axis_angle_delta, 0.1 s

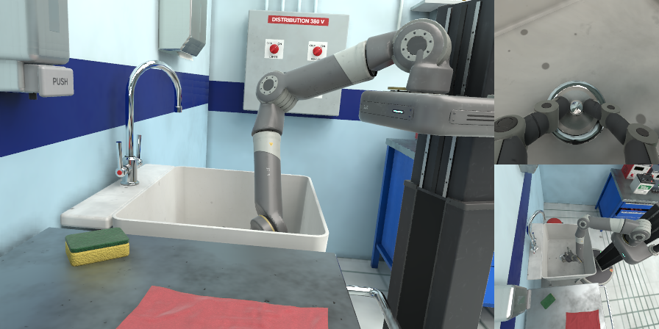R 475 -226 30, 36 -51 -78, -82 -58 0, 16, tips 0 -21 175, 30 121 159, 0 18 178, -30 121 159. Camera 697 800 620, -27 -94 -21, -96 26 6

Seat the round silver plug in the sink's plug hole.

position: 0.0 -0.1 0.0; rotation: 0.99 -0.14 0.03 0.2; gripper: 2.1; thumb: 0.0 -0.4 0.0; index: 0.0 0.1 0.1; middle: 0.0 0.2 0.0; ring: 0.0 0.1 0.1
